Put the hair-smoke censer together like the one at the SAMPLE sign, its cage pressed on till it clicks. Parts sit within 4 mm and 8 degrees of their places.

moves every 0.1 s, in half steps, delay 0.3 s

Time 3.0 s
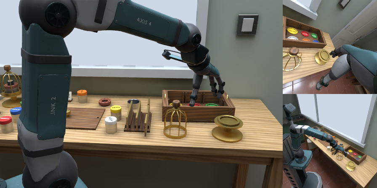C522 R552581443501600499581500558096t515488623i524605624m506606625e460508374

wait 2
Ri501500500
Ri502500500m501500500
Rm502500500
Rm502500500
hold
Ri501500500
hold
Rt500501500i500499500m500499500
R496500505t500511501i500485501m500488500
R490502514501498502500t500512501
R476504532501494502500t500510501m500488500
R462506551500486500500t500506500m500495500
R451510569500480500500t500502500m501500500
R444512583500478500500t500511501i500495501m500496500
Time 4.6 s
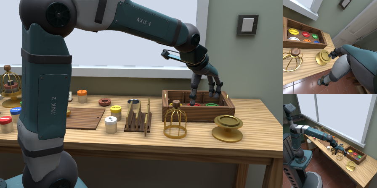C522 R550581446500600500580500560078t515499624i524591625m506594625e460508374

R439514591501478502500t500502500i500499500m500499500
R434516595501476502500t500510500i500495500m500494500
R433520593502476499500t500497500i500502500m500499500
R432522591502478499500
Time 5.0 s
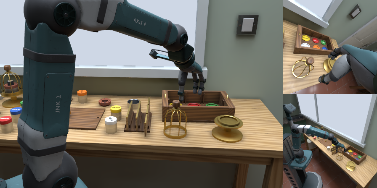C522 R539584462500600499570501571067t515507625i524588626m506591625e461509378

R434522590501478502500t500495500i500503500
R435522592501480502500m500501500
R436522594501480502500
R437520595502480499500
